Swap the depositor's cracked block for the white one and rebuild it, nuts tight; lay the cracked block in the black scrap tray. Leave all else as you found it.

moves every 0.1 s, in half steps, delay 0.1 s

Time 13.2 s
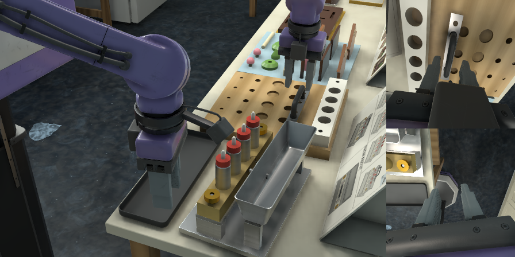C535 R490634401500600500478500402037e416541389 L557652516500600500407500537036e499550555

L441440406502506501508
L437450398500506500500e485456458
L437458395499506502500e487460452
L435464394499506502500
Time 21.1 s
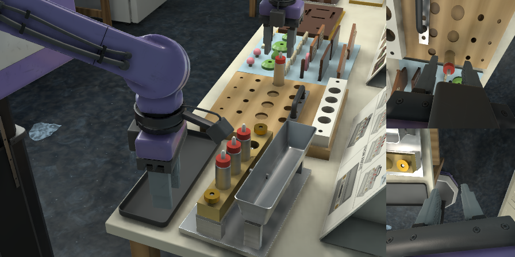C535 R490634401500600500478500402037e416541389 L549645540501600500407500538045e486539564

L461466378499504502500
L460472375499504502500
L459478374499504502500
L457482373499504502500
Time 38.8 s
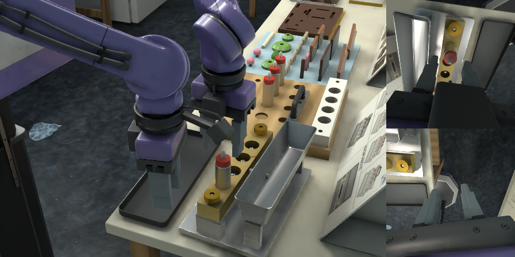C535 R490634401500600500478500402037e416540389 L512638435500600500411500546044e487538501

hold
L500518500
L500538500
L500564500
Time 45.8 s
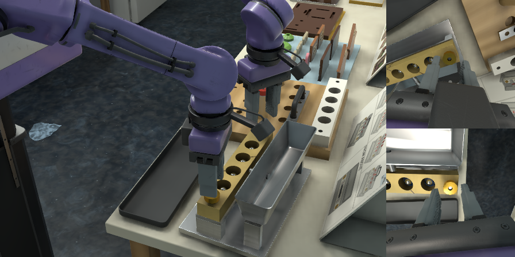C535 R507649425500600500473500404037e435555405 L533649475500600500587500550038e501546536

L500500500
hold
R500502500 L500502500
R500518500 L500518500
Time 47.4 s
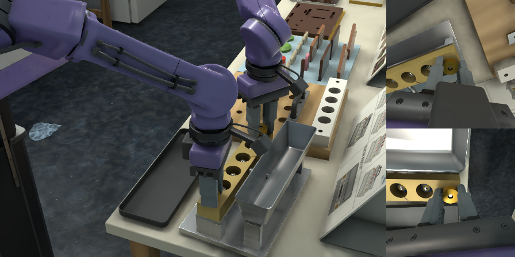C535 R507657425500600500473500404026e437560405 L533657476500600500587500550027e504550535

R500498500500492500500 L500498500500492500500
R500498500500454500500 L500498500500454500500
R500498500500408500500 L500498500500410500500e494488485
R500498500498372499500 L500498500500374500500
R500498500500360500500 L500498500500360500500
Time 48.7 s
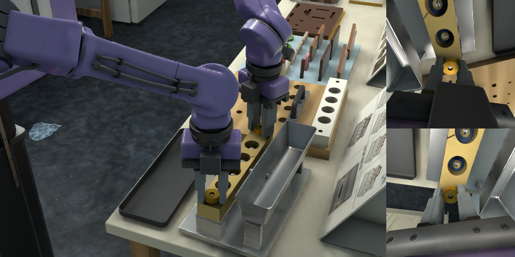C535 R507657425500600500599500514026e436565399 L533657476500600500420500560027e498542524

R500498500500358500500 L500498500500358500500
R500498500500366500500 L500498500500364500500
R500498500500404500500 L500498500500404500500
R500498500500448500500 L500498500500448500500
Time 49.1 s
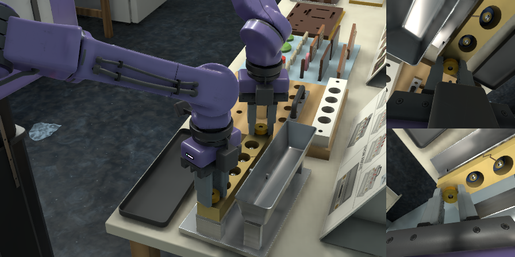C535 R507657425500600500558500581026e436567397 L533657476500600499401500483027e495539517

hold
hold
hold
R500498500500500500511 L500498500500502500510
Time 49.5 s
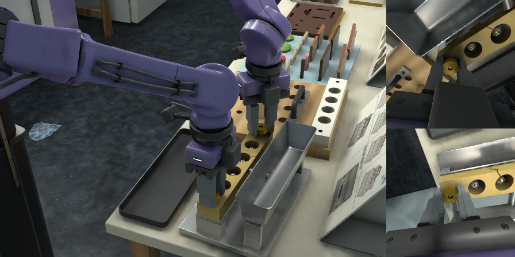C535 R507657425500600500547500588026e436567397 L533657476500600499405500470027e495539516

hold
hold
hold
R500500500500508500500 L500500500502508501500
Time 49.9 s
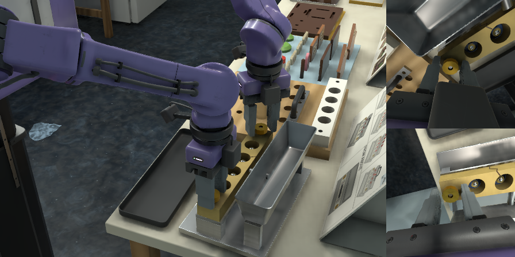C535 R507656425500600500547500589037e436567397 L533657476500600499404500471037e495539517

R500500500500548500500 L500500500502546501500
R500500500500592500500e499490507 L500500500500590500500
R500500500500626500500 L500500500500626500500
R499500502500638500500 L499500502500638500500e519516538
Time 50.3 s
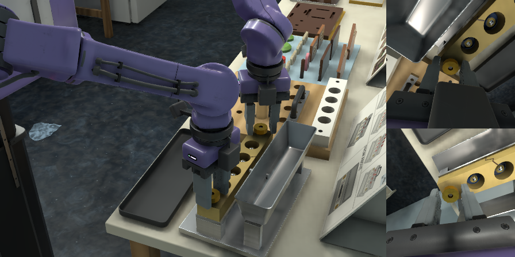C535 R507656425500600500578500562037e436566398 L533657476500600500401500511037e497541520

R499500502500642500500 L499500502500642500500
R500500500500642500500e503490512 L500500500500642500500
R498500499500644500500 L500500500500642500500
R500500500500642500500 L501500498500642500500e514518528
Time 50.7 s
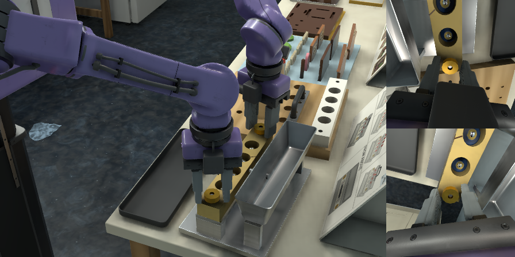C535 R507657425500600500599500484037e436564400 L533657476500600500442500581037e500544527

R500500500500642500500 L500500500500642500500
R500498500500642500500e502486514 L500500500498642499500
R500498500500644500500 L498500499500642500500
R498500499500642500500 L498500499500642500500
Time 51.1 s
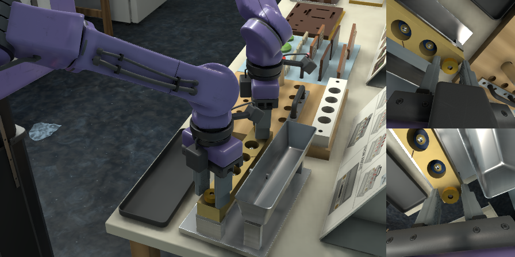C535 R507656425500600500554500416037e437562402 L533657476500600500521500598037e502547531

R500500500500642500500e501486518 L500500500500642500500
R500500500500642500500 L500500500500642500500e507514521
R500500500500642500500 L500500500500642500500
R500498500500642500500 L500500500500642500500
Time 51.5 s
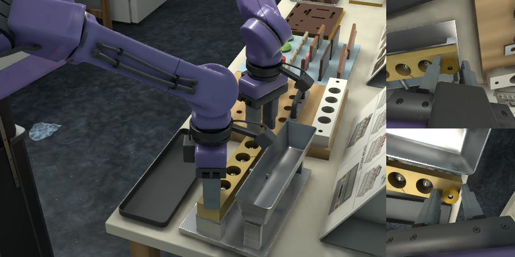C535 R507657425500600500474500403037e437560405 L533657476500600500587500550037e504550535

R498500499500642500500 L500500500500642500500e505512514
R500500500500642500500 L500498500500644500500
R500500500499642502500e502494517 L500498500500644500500
R500498500500642500500e501496506 L500498500500642500500
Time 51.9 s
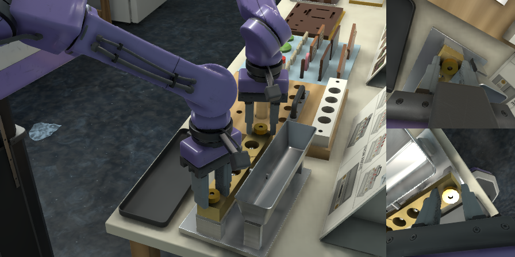C535 R507657425500600500411500455037e437558408 L533657476501600500595499469037e504552537

R500498500500644500500 L498500499502642501500
R499500502500636500500e499502494 L500502500502634501500
R500500500502596501500 L498500499502596501500
R500500500502550501500 L500500500500552500500
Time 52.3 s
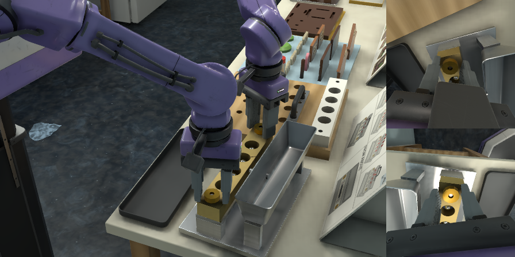C535 R507656425500600500405500530037e437558408 L533657476500600500546500411037e505554538

hold
R498500499500502500463 L499500502500502500463
hold
hold
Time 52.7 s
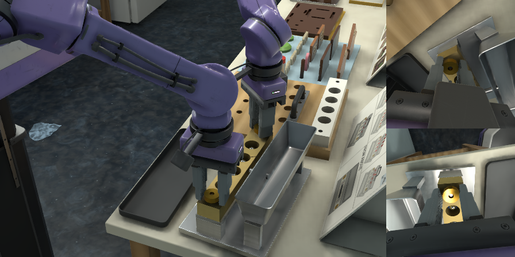C535 R507657425500600500407500537027e437558408 L533657476500600500540500408027e505554539

hold
R500500500500492500500 L500500500500492500500
R500500500500454500500 L500500500500454500500
R500500500500408500500 L500500500500408500500
R500500500500374500500 L500498500500374500500e495488491
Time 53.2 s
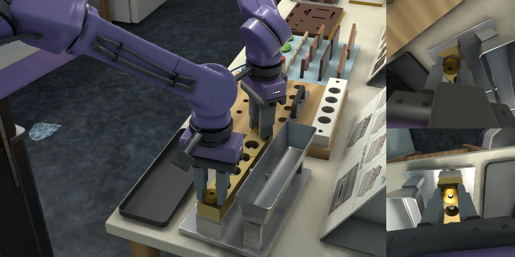C535 R507657425500600500403500524026e437559406 L533657476500600500552500414027e505554538

R500500500500362500500 L500498500500360500500
R500500500500358500500 L500498500500358500500
R500500500500358500500 L500498500498358499500
R500500500501358498500e497510485 L500498500498358499500e494486488
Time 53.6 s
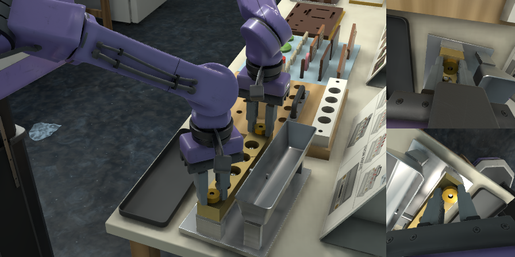C535 R507656425500600500415500447026e437562403 L533657476500600500598500478027e504552537

R500500500501358498500 L500498500500358500500
R500500500501356498500 L500498500500358500500
R500500500501356498500 L500498500500358500500e492482481
R500498500501358498500 L500498500500358500500
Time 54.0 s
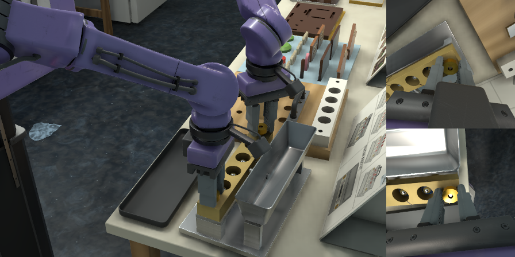C535 R507656425500600500483500402026e436563400 L533657476500600500582500557027e503550535

R500498500501358498500 L500498500500356500500
R500498500501358498500 L500498500500356500500
R500498500500358500500e499508492 L500498500500358500500e490482474
R500498500500358500500 L502498501500358500500
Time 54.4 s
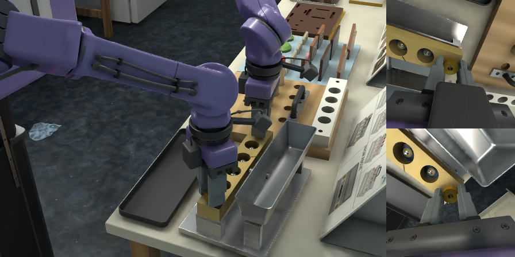C535 R507656425500600500561500421026e436565398 L533657476500600500512500599027e502546531

R500498500500358500500 L502498501500358500500
R500498500500358500500 L502498501500358500500
R500498500500356500500e498506496 L502498501500358500500e483480464
R500498500500356500500 L502498501500358500500
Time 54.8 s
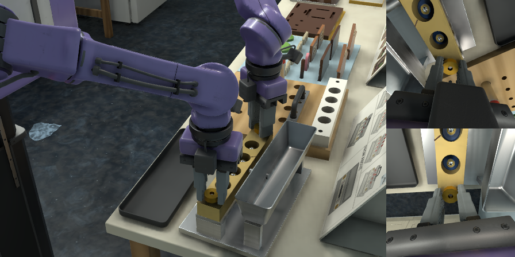C535 R507656425500600500600500492026e436567397 L533657476500600499435500576027e500543526

R500498500500356500500 L502498501502356501500
R500498500500358500500 L502498501502356501500
R500498500500366500500 L502498501502364501500
R500498500500404500500 L502498501502404501500
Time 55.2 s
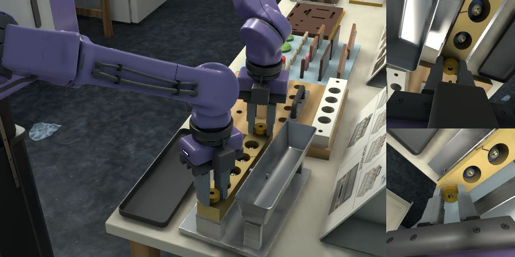C535 R507656425500600500572500569026e436568396 L533657475500600499400500502027e496540520

hold
R500498500500484500500
L500498500500498500500
hold
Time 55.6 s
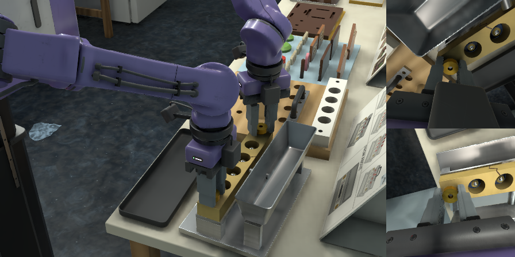C535 R507656425500600500547500588026e436568396 L533657476500600500404500471027e495539518

hold
hold
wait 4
R500498500501500498511 L500498500500500500510
hold
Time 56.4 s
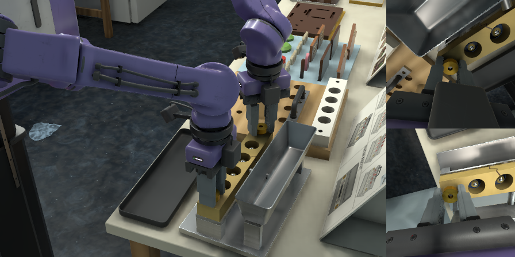C535 R507656425500600500547500588037e436568396 L533656475500600500404500471037e495539518

L499500502
hold
R498500499500524500500 L499500502500524500500
R498500499499570502500e501492508 L500500500500570500500e507506513
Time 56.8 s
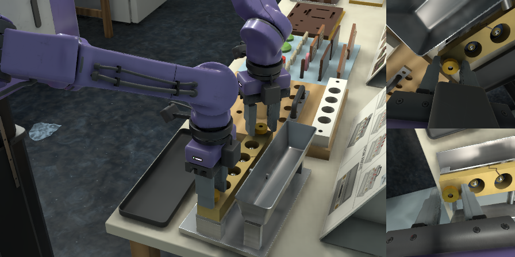C535 R507656425500600500549500587037e435568395 L533656476500600500404500473037e495539518

R498498499499612502500 L500500500500612500500
R499498502500636500500 L500500500500634500500
R500498503500640500500 L500500500500640500500
R499500502500642500500e504494508 L500500500500642500500
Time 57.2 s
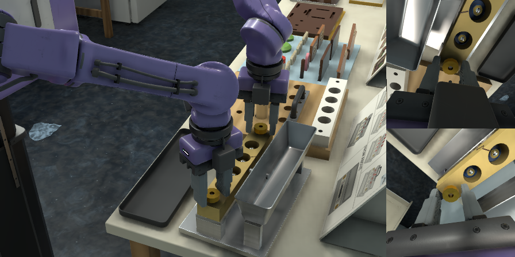C535 R507656425500600500594500535037e436567396 L533656476500600500409500541037e498542524

R500500500502642501500 L500500500501642498500
R500500500500642500500 L500500500500642500500
R500500500501642498500e501488508 L500500500500642500500e512516527
R500500500500642500500 L500500500500642500500
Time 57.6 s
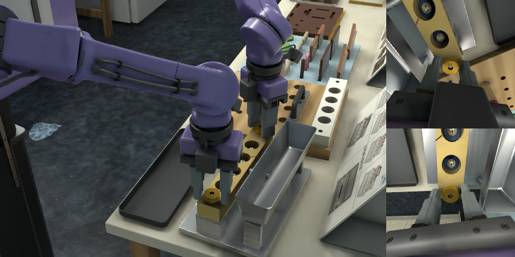C535 R507656425500600500589500454037e436566398 L533657476500600500469500595037e501546530

R500500500500642500500 L500500500498642499500
R500498500500642500500 L498500499500642500500
R498500499500642500500 L499500502500642500500e508516522
R500500500500644500500 L500500500500642500500
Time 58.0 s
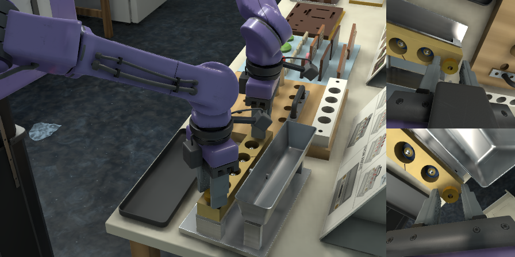C535 R507656425500600500526500403037e436564399 L533657476500600500550500587037e503549533

R500500500500644500500e503488515 L500498500500642500500
R500498500500642500500 L498498499500642500500
R500498500500642500500 L500500500500644500500
R499500502500642500500e502486517 L500500500500644500500e506512512
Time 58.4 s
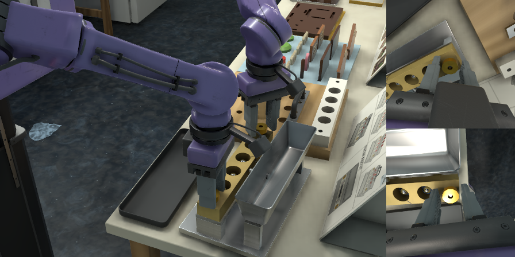C535 R507656425500600500445500416037e436562401 L533656476500600500598500521037e504551536

R500500500500642500500 L500500500500642500500
R500500500500642500500 L500498500500642500500
R498500499502642501500e503486522 L498500499500642500500
R498500499502642501500 L499500502500642500500
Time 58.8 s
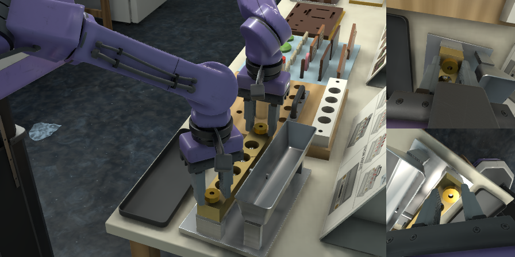C535 R507656425500600500401500484037e437560404 L533656476501600500581500441037e505553538

R500498500500618500500 L500500500500618500500e502506504
R500500500500574500500 L500500500502574501500
R500498500
hold
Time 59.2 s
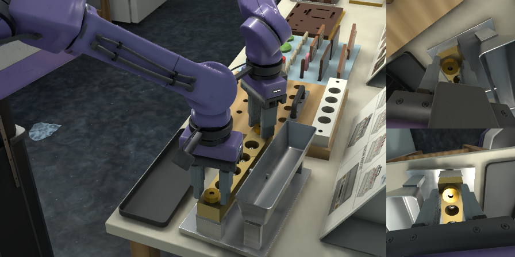C535 R507656425500600500407500537037e437558407 L533656476500600500540500408037e505554539

R500500500500500500463 L500500500500500500463
hold
hold
hold
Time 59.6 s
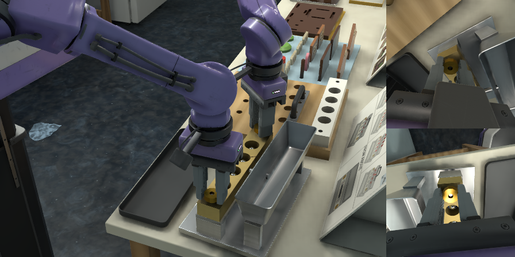C535 R507656425500600500407500537027e437558407 L533656476500600501540500408027e505554539

R500500500500474500500 L500500500498474499500
R500500500500430500500 L500500500498430499500
R500500500500388500500 L500500500498388499500
R500500500500366500500 L500500500500366500500e496490492
R500500500500360500500 L500500500498358499500
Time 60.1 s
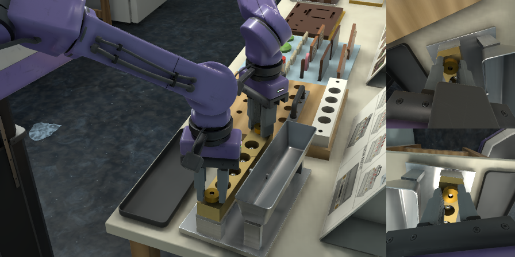C535 R507656425500600500400500496027e437560404 L533656476500600500573500432027e505553538

R500500500500358500500 L500498500498358499500
R500500500500358500500e498510486 L500498500498356499500e494486488
R500500500500358500500 L500498500500358500500
R500500500500358500500 L500498500500358500500
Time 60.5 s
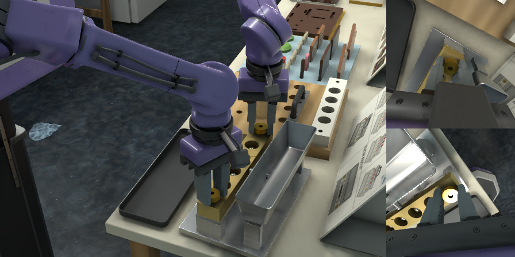C535 R507656425500600500435500424027e436562402 L533656476500600500600500509027e504551536

R500500500500356500500 L500498500500358500500
R500500500500356500500 L500498500500358500500e491484483
R500500500500356500500 L500498500500356500500
R498500499501358498500e497506490 L500498500500358500500
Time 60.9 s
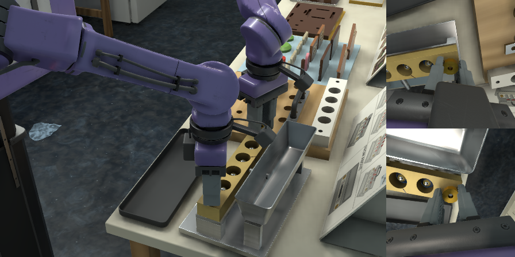C535 R507656425500600500514500401027e436564399 L533656476500600500561500580027e503549534

R498500499501358498500 L500498500500356500500
R498500499501358498500 L500498500500358500500
R498500499500358500500 L500498500500358500500e488480473
R498500499500358500500 L500498500500358500500
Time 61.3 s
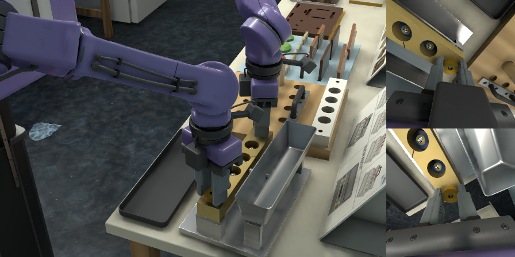C535 R507656425500600500583500444027e436566397 L533656476500600500481500598027e501546530

R498500499498358499500 L500498500500358500500
R498500499498358499500 L500498500500356500500e484480465
R501500498500358500500 L500498500502358501500
R501500498500356500500 L500498500502358501500
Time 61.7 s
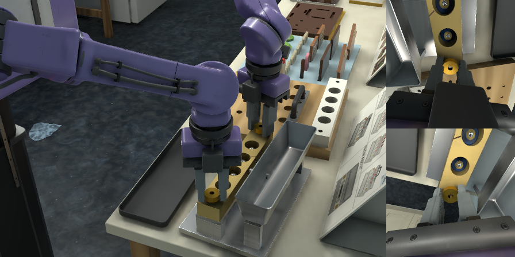C535 R507656425500600500597500523027e436567396 L533656476500600499414500552027e499542525

R501500498500356500500e500506497 L500498500502358501500
R501500498501382498500 L500498500500382500500
R501500498501428498500 L500498500500426500500
R501500498500470500500
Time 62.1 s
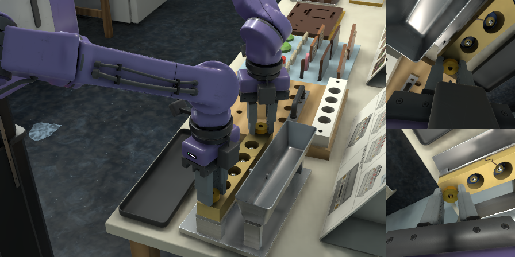C535 R507656425500600500553500585027e435568396 L533656476500600499403500477027e496540519

hold
hold
hold
R501500498501500498510 L500498500502500501511
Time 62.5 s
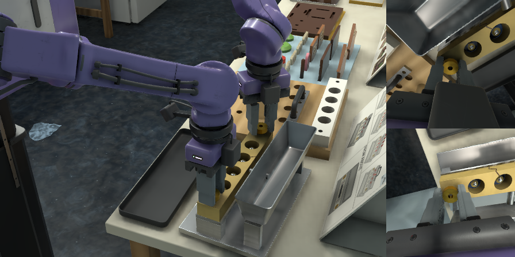C535 R507656425500600500547500588027e436568396 L533656476500600499404500470026e496540519

hold
R500500500
hold
R499500502500526500500 L499500502500526500500e500500503
